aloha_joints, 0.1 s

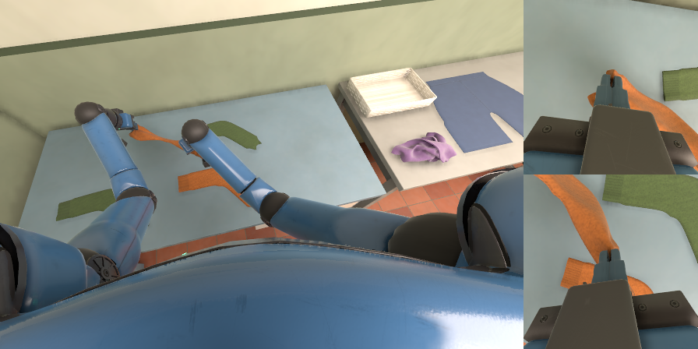R joints -44 32 80 -4 -81 7, 558 219 946, 42 31 -85, 59 -80 0, 4. L joints 28 34 75 12 -81 -23, 680 479 944, 52 4 -85, 7 -100 0, 4. Torso joints 676. Base. Camera 93 -7 1581, 44 -4 -90, -9 -100 0
[0.487, 0.601, 1.316, 0.216, -1.406, -0.397, 0.04, -0.762, 0.556, 1.400, -0.067, -1.412, 0.117, 0.04, 0.676, 0.000, 0.000, 0.000]

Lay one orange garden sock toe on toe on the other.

[0.473, 0.568, 1.369, 0.205, -1.422, -0.377, 0.06, -0.752, 0.524, 1.450, -0.058, -1.427, 0.102, 0.06, 0.675, 0.000, 0.000, 0.000]
